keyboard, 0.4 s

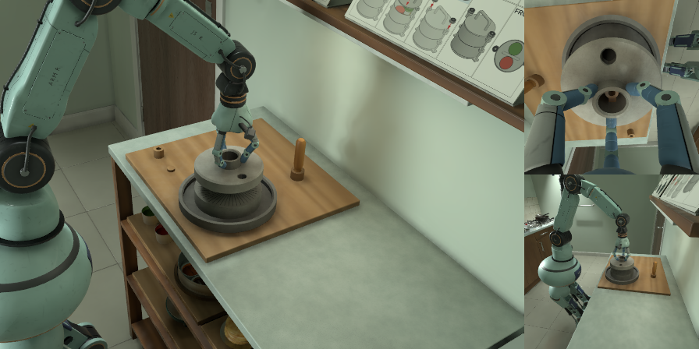R -31 790 1193, -1 100 1, -100 -1 3, 50, tips 0 -31 146, 28 15 146, -32 18 146. Base. Camera 1803, 3 57 82, 100 -6 0

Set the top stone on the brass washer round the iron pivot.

> f26 x15
